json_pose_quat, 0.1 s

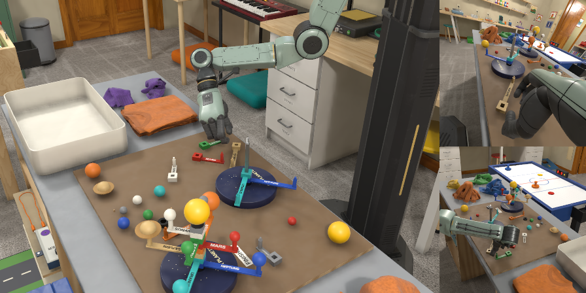R 475 64 804, -35 16 -93, 31 95 5, 22, tips 22 28 129, 22 85 130, 8 53 89, -13 48 79. Base. Camera 691 1274 1543, -13 -84 -53, -99 16 0
{"arm": {"position": [0.475, 0.064, 0.804], "rotation": [0.186, -0.149, -0.970, -0.052], "gripper": 0.022, "thumb": [0.022, 0.028, 0.129], "index": [0.022, 0.085, 0.130], "middle": [0.008, 0.053, 0.089], "ring": [-0.013, 0.048, 0.079]}, "base": [0.000, 0.000, 0.000]}

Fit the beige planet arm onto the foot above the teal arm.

{"arm": {"position": [0.473, 0.065, 0.802], "rotation": [0.185, -0.149, -0.970, -0.052], "index": [0.022, 0.086, 0.130], "ring": [-0.013, 0.049, 0.079]}}
